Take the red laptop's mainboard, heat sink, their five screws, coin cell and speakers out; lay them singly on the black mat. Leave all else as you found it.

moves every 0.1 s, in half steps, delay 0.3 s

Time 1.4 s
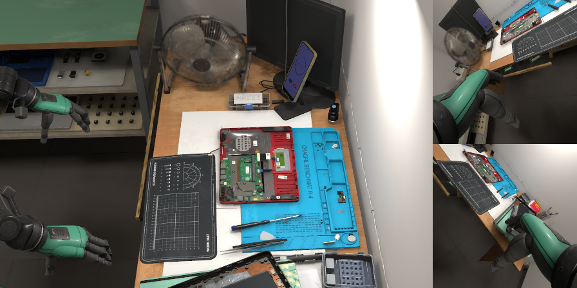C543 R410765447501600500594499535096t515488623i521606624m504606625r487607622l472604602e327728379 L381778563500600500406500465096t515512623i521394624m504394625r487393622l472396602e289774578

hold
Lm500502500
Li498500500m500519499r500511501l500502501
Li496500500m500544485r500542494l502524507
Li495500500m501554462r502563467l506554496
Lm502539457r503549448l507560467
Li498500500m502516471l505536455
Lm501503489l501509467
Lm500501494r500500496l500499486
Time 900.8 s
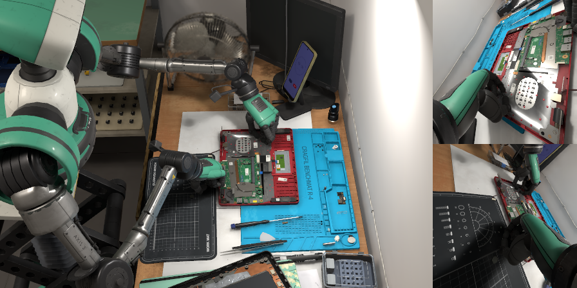C543 R475812539500600501571500571000t518539607i519553608m507544567r490541560l478541554e422778445 L513810582501600499433501574001t517465606i518441608m506456574r490460566l478461560e417764623

hold
hold
hold
Ri500498499l501500501 Li499497503
Rt500501499i500499499
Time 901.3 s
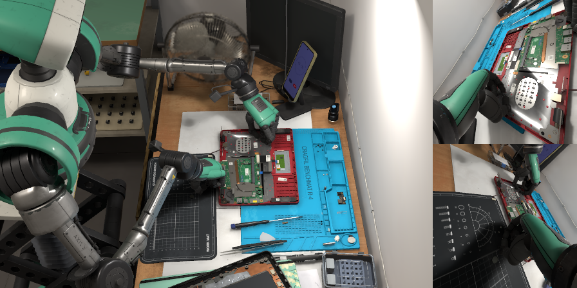C543 R475812539500600500571500571000t517539607i519553608m507544567r490541560l478541554e422778445 L513811582501600499433501574001t517465606i518441608m506456574r490460566l478461560e417764623

Rt500499500i501500500l500500499
Ri500501500l500500499
Rt500498500i500502500
Rt500497500i499503500
Rt500496500i499504500
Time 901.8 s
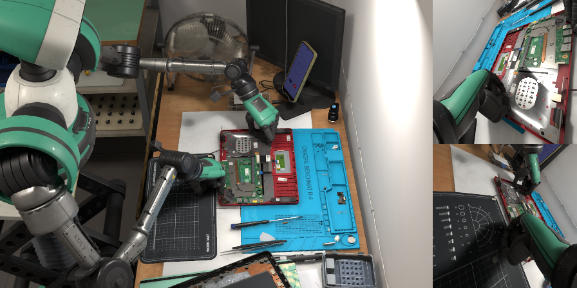C543 R475812539500600500571500571000t517538607i520553608m507544567r490541560l478541554e422778445 L513810582501600499433501574001t517465606i518441608m506456574r490460566l478461560e417764623

Rt500498500i500503500
hold
hold
hold
R502498500i500501500
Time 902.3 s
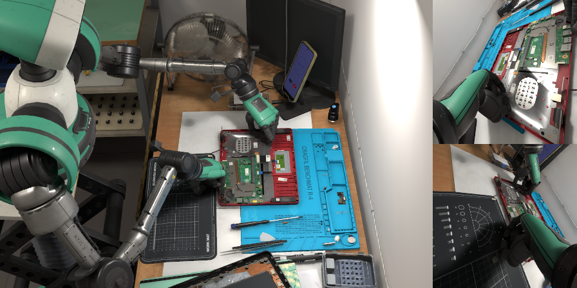C543 R475812539500600500571500571001t517535607i519558608m507544567r490541560l478541554e422778445 L513810582501600499433501574001t517465606i518441608m506456574r490460566l478461560e417764623

R502494500t500496501i499506500m500500503r500500502l500499503
R500484500t500496500m500500505r500498503l501499505
R500476500i499504500m500500505r500498503
R500464500i499501500r500499503
R502456502500502500500m499500502
R510456503500508500500l500500501
R520462504500518502500m500500501r500501501
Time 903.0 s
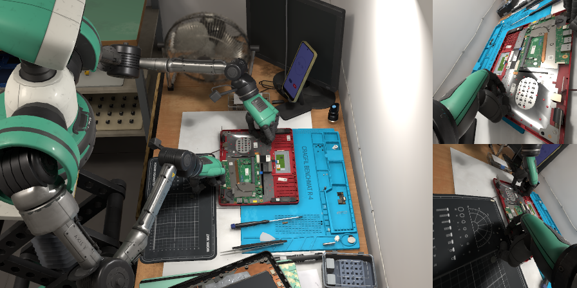C543 R475809538500600500571500571007t517531607i518563608m507543573r490539563l479539558e423778445 L513810582501600499433501574001t517465606i518441608m506456574r490460566l478461560e417764623

R535478507498534502500r500501501
R545494512498548500500
R556506515500558500500
R560512514500562500500
R560516512498560500500
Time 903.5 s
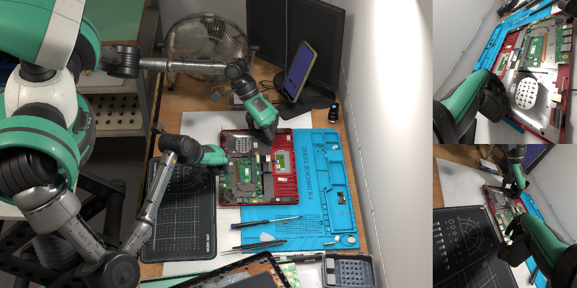C543 R479800540499600500582500558007t517531607i518563608m506543574r490540566l479539560e427778453 L513810582501600499433501574001t517465606i518441608m506456574r490460566l478461560e417764623

R554520513498554500500
R539522510500542498500
R525520506500528498500
R512518503
R506514501
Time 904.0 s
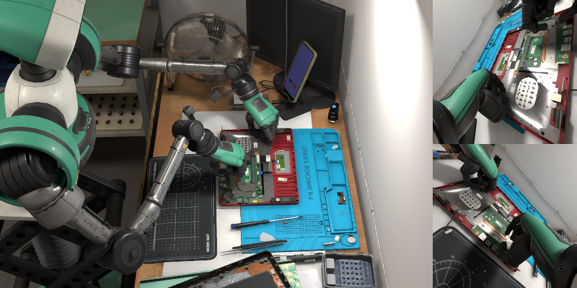C543 R493804543499600501599501512007t517531607i518563608m506543574r490540566l479539560e428779469 L513810582501600499433501574001t517465606i518441608m506456574r490460566l478461560e417764623

hold
hold
R500500500500502500500
hold
hold
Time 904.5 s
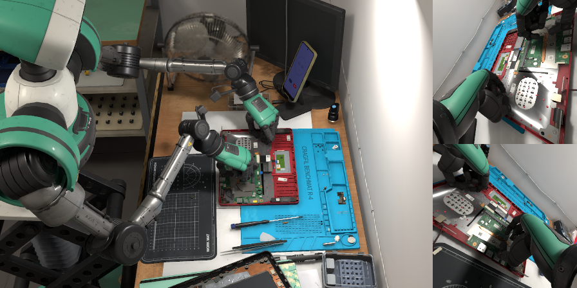C543 R496807543500600501600500504007t517531607i518563608m506543574r490540566l479539560e428779471 L513810582501600499433501574001t517465606i518441608m506456574r490460566l478461560e417764623

hold
R502502502
R502504504
R501506508
R501506510
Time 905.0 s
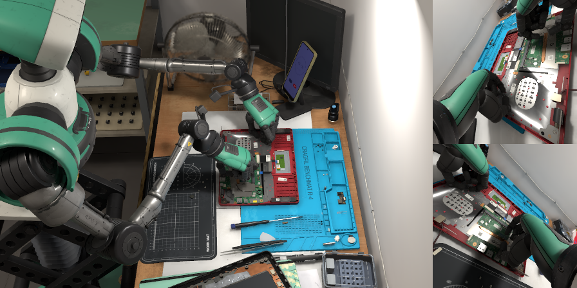C543 R496807543500600501600500503007t517531607i518563608m506543574r490540566l479539560e428779471 L513810582501600499433501574001t517465606i518441608m506456574r490460566l478461560e417764623

R501508508
R500508504
hold
R500504500
R500506500
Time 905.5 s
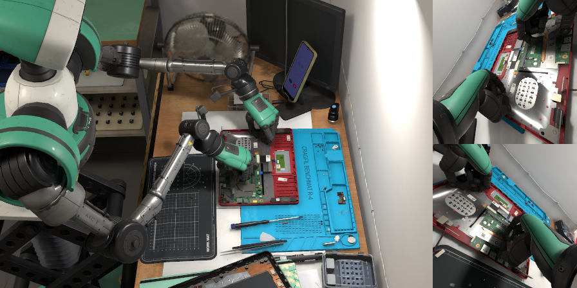C543 R496809545500600501600500503007t517531607i518563608m506543574r490540566l479539560e428779472 L513810582501600499433501574001t517465606i518441608m506456574r490460566l478461560e417764623

R500506500
R500506502
R502500500
hold
hold
Li499498502
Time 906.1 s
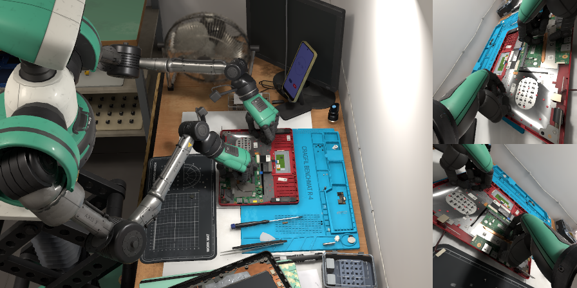C543 R495810545500600501600500503007t517531606i518563608m506543574r490540566l479539560e427779472 L513810582501600499433501574001t517465606i518441608m506456574r490460566l478461560e417764623

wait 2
Rt501505500i501495500
Rt500505500
Rt500504500i500495500
Ri500495500
Rt500501500i500495500
Rt500501500i501495500
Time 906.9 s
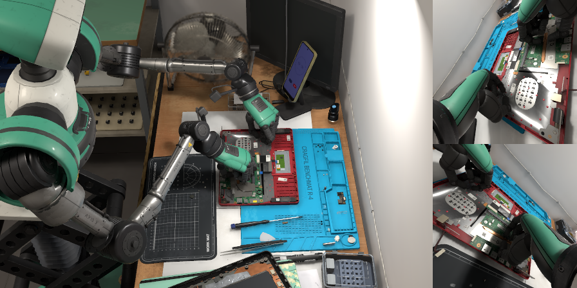C543 R496809545500600501600500503001t518535606i519559608m506543574r490540566l479539560e428779472 L513810582501600499433501574001t517465606i518441608m506456574r490460566l478461560e417764623

Rt500502500i500499500
Rt500500499i500498498
R500502502t501503498i501495497m500500498r500500499l500500498
R500504502t501506496i502492495m500500497r500500497
Rt501507496m500500497l501500497
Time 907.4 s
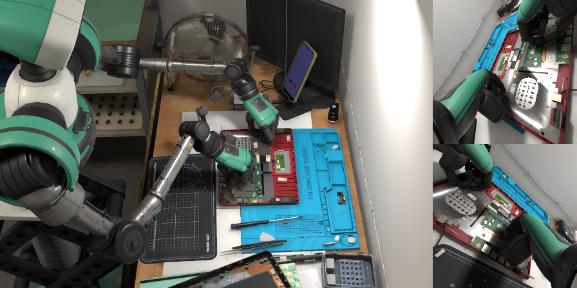C543 R496809545500600501600500503000t517536607i519555609m507543574r490540566l479539560e428779472 L513810582501600499433501574001t517465606i518441608m506456574r490460566l478461560e417764623

Rt500508496i501492496m500500497r500500497
R500504500m500500497r500500497l501501498
Rm500500497l501501498
Rm500500497r500500497l500500498
Rm500500497l500500498
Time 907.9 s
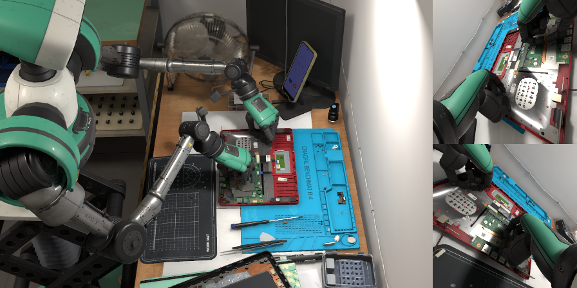C543 R496809545500600501600500503000t518536606i519554608m507543570r490540562l479540556e428779472 L513810582501600499433501574001t517465606i518441608m506456574r490460566l478461560e417764623

Rm500500497r500501497l500500498
R500502500
Rm500501498r500501498l500501498
hold
hold
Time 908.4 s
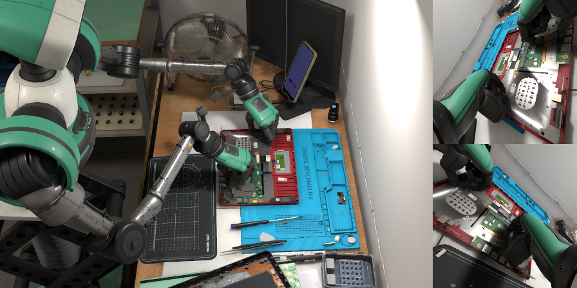C543 R496809545500600501600500503000t517536606i519554608m507543565r490541558l479540553e428779472 L513810582501600499433501574001t517465606i518441608m506456574r490460566l478461560e417764623

R500500500t501508496m500501499r499501499l500501499 Li499497502
R500498500
R502496500
R502494500
hold
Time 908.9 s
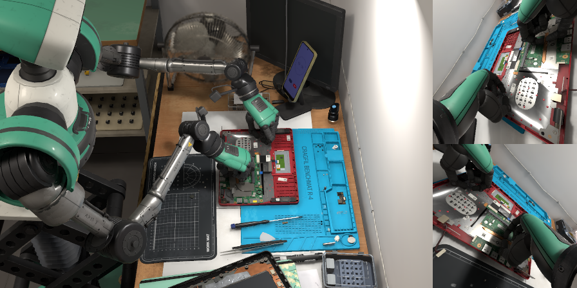C543 R495809545499600501600500503000t517536606i519554608m507545563r490542556l478542551e428779472 L513811582501600499433501574001t517465606i518441608m506456574r490460566l478461560e417764623

Lt500499500
hold
Li499497503
hold
hold
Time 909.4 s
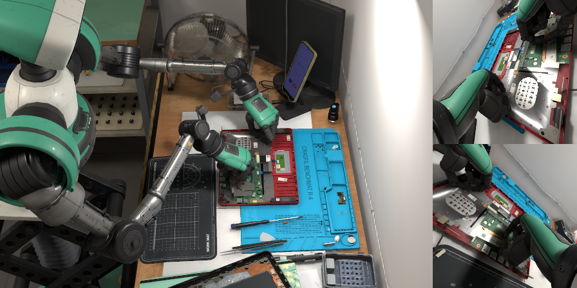C543 R496809545500600501600500503000t517536606i519554609m507545563r490542556l478542551e428779472 L513811582501600499433501574001t517465606i518441608m506456574r490460566l478461560e417764623

R504500500
R508500499
R512498499
R514498501
R516496500
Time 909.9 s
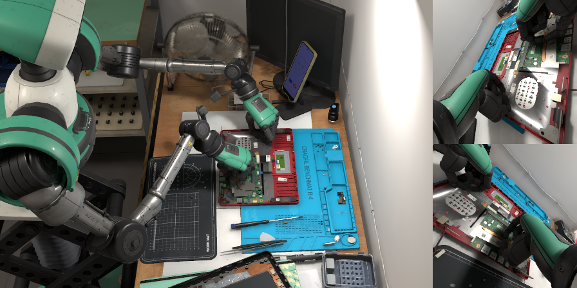C543 R496809545500600501600500503000t517536606i519554609m507545563r490542556l478542551e428778473 L513810582501600499433501574001t517464606i518441608m506456574r490460566l478461560e417764623

R516494500
R514488499 Li499498503
R510480499
R506470499
R504466500
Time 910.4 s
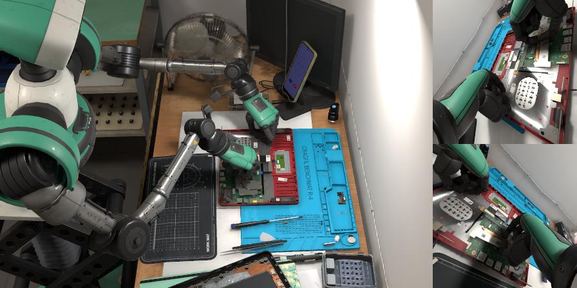C543 R500807545499600501600501503000t517536606i519554609m507545563r490542556l478542551e430777474 L513810582501600499433501574001t517464606i518441608m506456574r490460566l478461560e417764623

R500464500 Lt500501500
R494466501
R484470502
R472480503
R458488504
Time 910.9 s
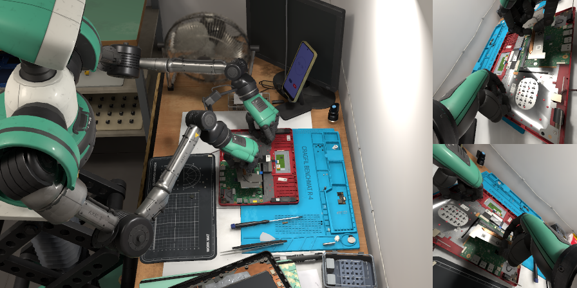C543 R500799545500600501600500503000t517536606i519554609m507545563r490542556l478542551e432776475 L513810582501600499433501574001t517465606i518441608m506456574r490460566l478461560e417764623

R448494505 Li499497502
R442498506498502500500
R438500506e479512494
R436500506
R438500504500502502500
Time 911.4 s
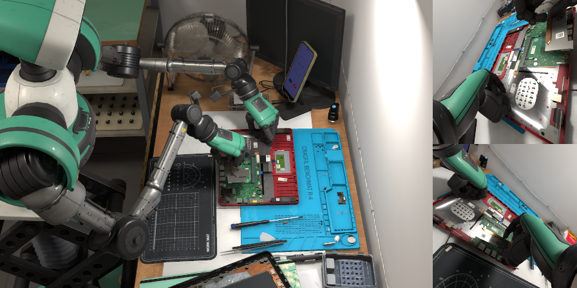C543 R489796546500600501600500502000t517536606i519554609m507545563r490542556l478542551e428778474 L513810582501600499433501574001t517465606i518441608m506456574r490460566l478461560e417764623

R438500506
R438500506
R438500506
R438500506498502500500
R438500506
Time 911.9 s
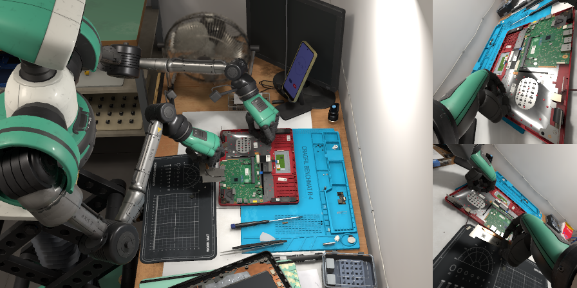C543 R473796547500600501600500501000t517536606i519554609m507545563r490542556l478542551e421782473 L513810582501600499433501574001t517465606i518441608m506456574r490460566l478461560e417764623

R438498506500502500500e480506500
R438498506500502502500e480506500
R442502506e480506502
R448506505
R458514504
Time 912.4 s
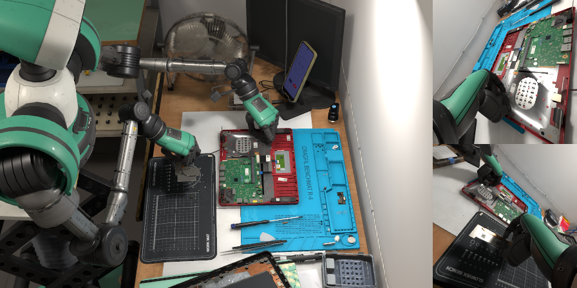C543 R457795548500600501600500499000t517536606i519554609m507545563r490542556l478542551e415784473 L513810582501600499433501574001t517465606i518441608m506456574r490460566l478461560e417764623

R472518503
R484526502
R494532501
R500534502500502500500
R502534502
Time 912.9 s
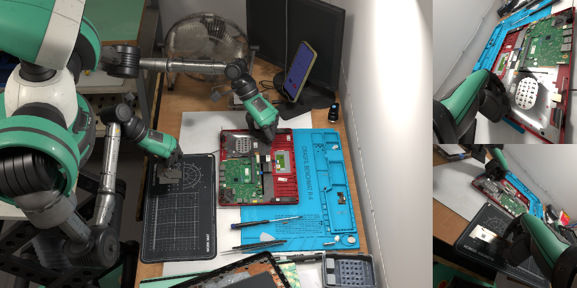C543 R448798549500600500600500499000t517536606i519554609m507545563r490542556l478542551e411785473 L513811582501600499433501574001t517465606i518441608m506456574r490460566l478461560e417764623

R500532502 Li499497503
R500530500
R502522500
R502516500
hold
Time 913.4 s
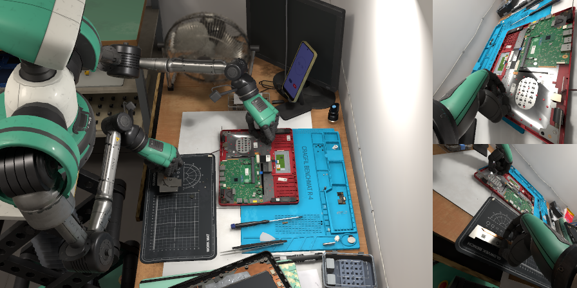C543 R447807549499600500600501498000t517536606i519554609m507545563r490542556l478542551e408786470 L513810582501600499433501574001t517465606i518441608m506456574r490460566l478461560e417764623

R500504500
hold
hold
hold
hold
R500504500
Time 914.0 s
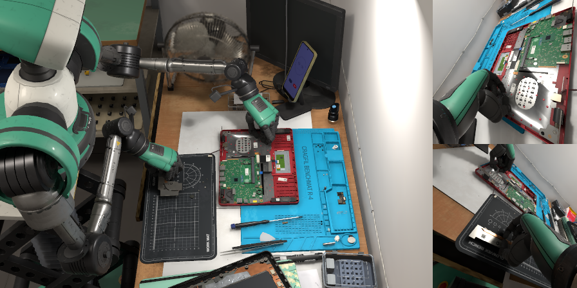C543 R447810549500600500600500498000t517536606i519554609m507545563r490542556l478542551e408786469 L513810582501600499433501574001t517465606i518441608m506456574r490460566l478461560e417764623

R500508500
R502510500
R502506500
R502504502
R500504502
R500504502
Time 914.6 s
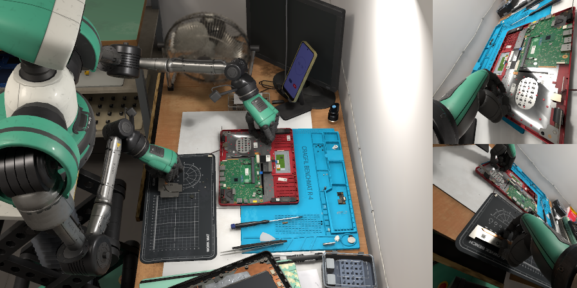C543 R447812549500600500600500498000t517536606i519554609m507545563r490542556l478542551e407786468 L513810582501600499433501574001t517465606i518441608m506456574r490460566l478461560e417764623

R500506500
Re508500495
R500506500
R502500500e496500500
hold
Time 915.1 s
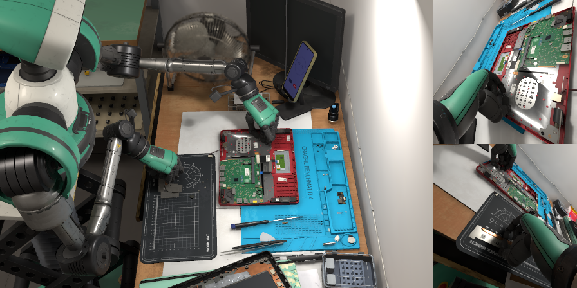C543 R447813549500600501600500498000t517536606i519554608m507545563r490542556l478542551e408786468 L513810582501600499433501574001t517465606i518441608m506456574r490460566l478461560e417764623

hold
R500500500
hold
hold
Rt501507497i501494496r500501500
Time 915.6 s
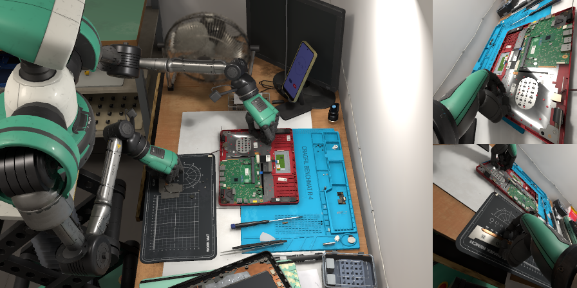C543 R447813549500600500600500498000t517535607i519554608m507545563r490542556l478542551e407786468 L513810582501600499433501574001t517465606i518441608m506456574r490460566l478461560e417764623

Rt501502499i501498499
Rt500499500i500501500r500499500 Li500497503
Rr500499500
Rt500497500i500503500
Rt500496500i499507500m500499503r500499502l500499501
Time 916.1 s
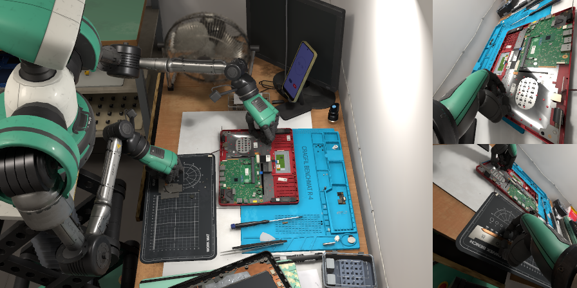C543 R447813549500600500600500498000t517535607i519554608m507545563r490543556l478542551e407786468 L513810582501600499433501574001t517465606i518441608m506456574r490460566l478461560e417764623

Rt500498500
Rl500500501 Li499497502
Ri499502500r500500501l501500501
Rl501500501
Ri500501500
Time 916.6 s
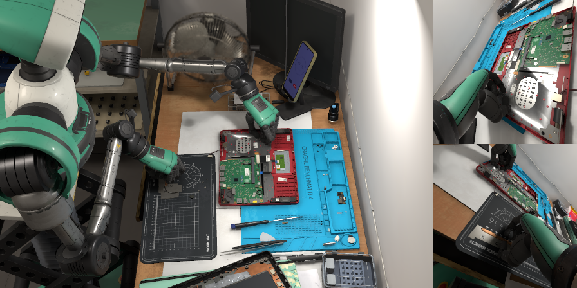C543 R447812549500600500600500498005t517532607i518561608m507544566r490541558l478541552e407786468 L513810582501600499433501574001t517465606i519441608m506456574r490460566l478461560e417764623

Li499498503
hold
Ri500499500
R500498500
R500494500
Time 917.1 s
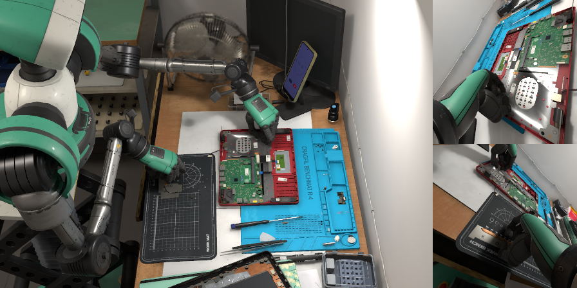C543 R447812549500600500600500498006t517532607i518562608m507544566r490541558l478541553e407786468 L513810582501600499433501574001t517465606i518441608m506456574r490460566l478461560e417764623

R500486500m500500502r500500502l500500502 Li499497502
R502476500t500502500i500498500m500499509r500499508l501498507
R502462500t500502499i500498499m500499508
R502454500500498500500t501504498i501496498m500500503r500500503l501499502
R510452499500490500500t500501500i500499500m499501501r500501501l500500501
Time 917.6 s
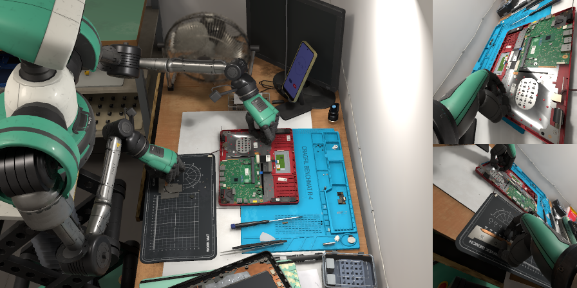C543 R447810549500600500600500499004t517532607i518560608m507544569r490540562l478540556e407786469 L513810582501600499433501574001t517465606i518441608m506456574r490460566l478461560e417764623

R520458496500480500500t500501500i500498500r500501500
R533468491500464500500t500499501i500500501m500500501r500500501
R545480487500450500500t500500499i500499500
R555488484500440500500t500501500i500501500e550484437
R559492486500434500500e554478432
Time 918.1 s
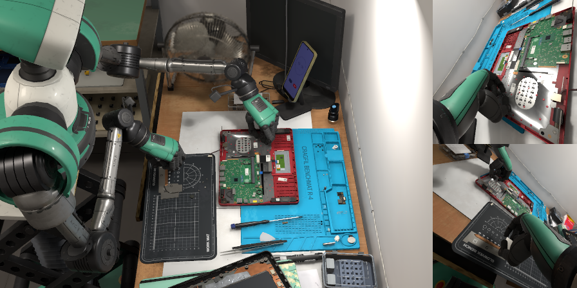C543 R449800549500600501600500508001t518535606i518558607m506544574r490540566l479539559e410785470 L513811582501600499433501574002t517465606i518441608m506456574r490460566l478461560e417764623

R561492486502432500500e552472433
R561494484502432500500
R561494484502432500500
R561494484502432500500
R561494484502432500500 Li499498503
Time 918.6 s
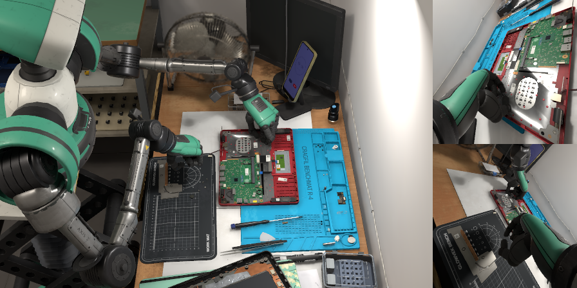C543 R465797545500600500577501563000t518536606i519559607m506544574r490540566l479539560e424779453 L513811582501600499433501574001t517465606i518441608m506456574r490460566l478461560e417764623

R561494484502432500500
R559496484502434502500
R555502482500440502500
R546512481502454500500
R534526480502468500500
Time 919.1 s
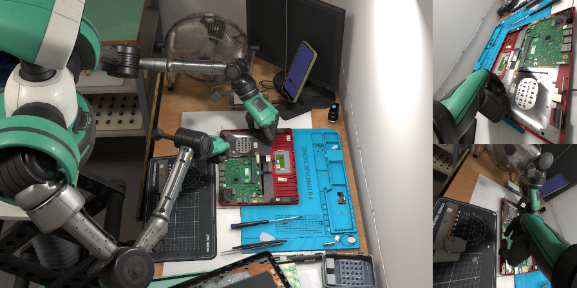C543 R480795541500600500529500596000t518536606i519559607m506544574r490540566l479539560e437769446 L513810582501600499433501574001t517465606i518441608m506456574r490460566l478461560e417764623

R522538482500484500500
R513542485
R505538489 Li499497502
R503530494
R502520500
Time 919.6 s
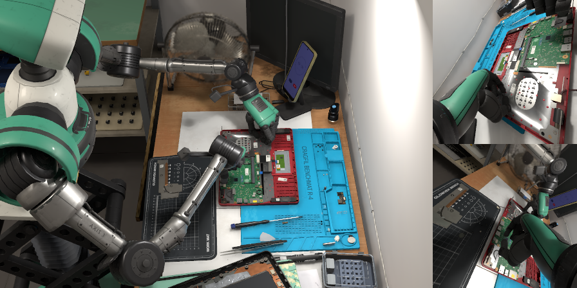C543 R488801536500600500505500600000t518536606i519559607m506544574r490540566l479539560e441766446 L513810582501600499433501574001t517465606i518442608m506456574r490460566l478461560e417764623

R502514502
hold
R500502500
hold
hold
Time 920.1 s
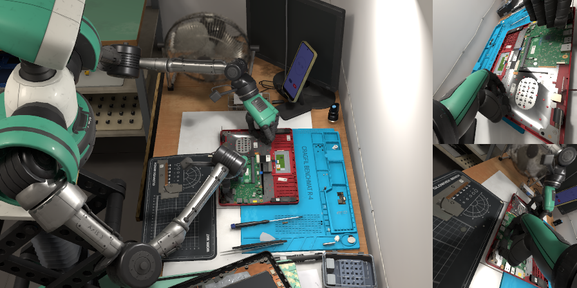C543 R488807535500600500505500600000t518536606i519559607m506544574r490540566l479539560e439767446 L513810582501600499433501574001t517465606i518441608m506456574r490460566l478461560e417764623

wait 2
R504504502
R506508501 Li499497503
R508508503
R508508503
R508510501
R506512501
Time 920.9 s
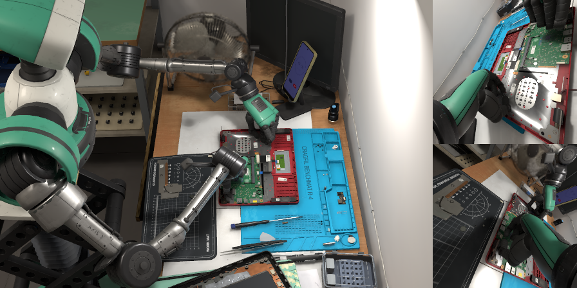C543 R489807535500600500505500600000t518536606i519559607m506544574r490540566l479539560e439767446 L513810582501600499433501574001t517465606i518441608m506456574r490460566l478461560e417764623

R504510502
R502506502
R502504500
R500504500
R500506500i500500501
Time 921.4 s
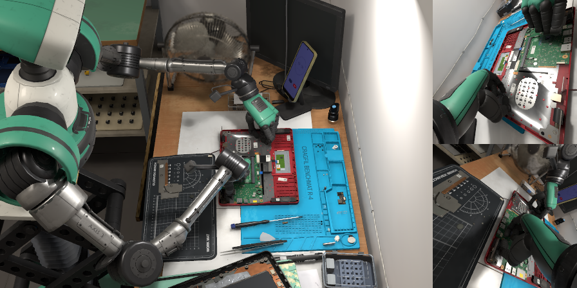C543 R490810536500600500505500600000t518536606i519559607m506544574r490540566l479539560e440768447 L513810582501600499433501574001t517465606i518441608m506456574r490460566l478461560e417764623

R500500500
hold
hold
hold
Ri499500501
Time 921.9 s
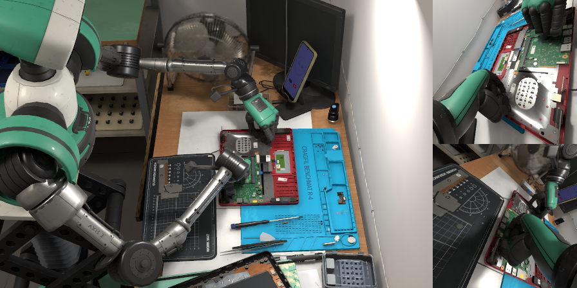C543 R490810536500600500505500600000t518536606i519558608m506544574r490540566l479539560e440768447 L513810582501600499433501574001t517465606i518441608m506456574r490460566l478461560e417764623

hold
hold
R502502500 Li499497502
hold
hold
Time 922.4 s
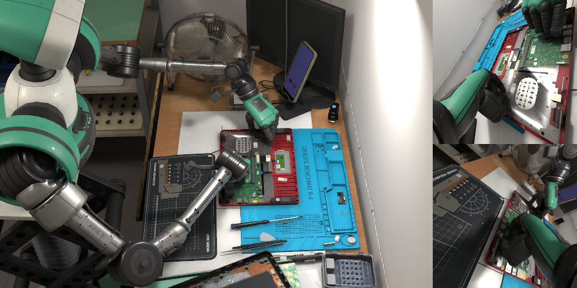C543 R490810536500600500505500600000t518536606i518558608m506544574r490540566l479539560e440768447 L513810582501600499433501574001t517465606i518441608m506456574r490460566l478461560e417764623

R502500500t500503500i501496500
Rt500504501i501495500
Rt500503500i501495499
Rt500503500i501495499
Rt500499500i500499500
